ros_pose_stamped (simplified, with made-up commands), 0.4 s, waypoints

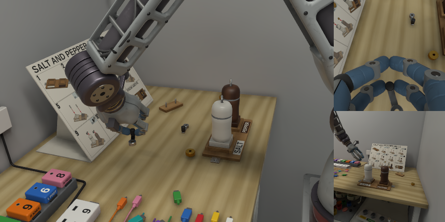R 794 -36 985, 9 -67 -73, -99 -13 0, 0, tips 19 -6 146, 18 7 146, -18 13 147, -18 -12 147. Base. Camera 435 616 1376, 34 -83 -44, -93 -36 -6
pose: {position: {x: 0.7942, y: -0.0357, z: 0.9850}, orientation: {x: 0.700, y: -0.614, z: 0.274, w: 0.242}}
gripper: {position: 0.0000}
thumb: {thumb_x: 0.0188, thumb_y: -0.0062, thumb_z: 0.1461}
index: {index_x: 0.0184, index_y: 0.0069, index_z: 0.1458}
middle: {middle_x: -0.0184, middle_y: 0.0125, middle_z: 0.1467}
ring: {ring_x: -0.0184, ring_y: -0.0125, ring_z: 0.1467}
base: {forward: 0.0000, left: 0.0000, turn_left: 0.000}

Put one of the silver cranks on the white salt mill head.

pose: {position: {x: 0.7347, y: -0.0798, z: 1.0143}, orientation: {x: 0.503, y: -0.784, z: 0.194, w: 0.309}}
thumb: {thumb_x: 0.0188, thumb_y: -0.0040, thumb_z: 0.1452}
index: {index_x: 0.0184, index_y: 0.0035, index_z: 0.1443}
middle: {middle_x: -0.0184, middle_y: 0.0065, middle_z: 0.1446}
ring: {ring_x: -0.0184, ring_y: -0.0065, ring_z: 0.1446}
